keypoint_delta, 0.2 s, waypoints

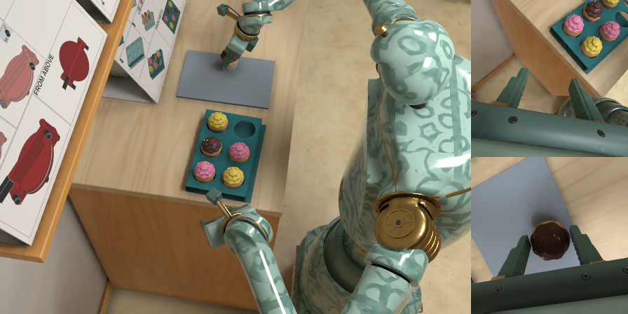R 11 1273 1137, -34 93 13, 36 0 93, 58. L -10 1168 560, -28 79 55, 89 0 46, 60. Base. Camera 1326, 2 85 53, 100 -2 0

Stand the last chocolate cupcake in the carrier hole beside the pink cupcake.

R500500500501500504498500496 L500500500
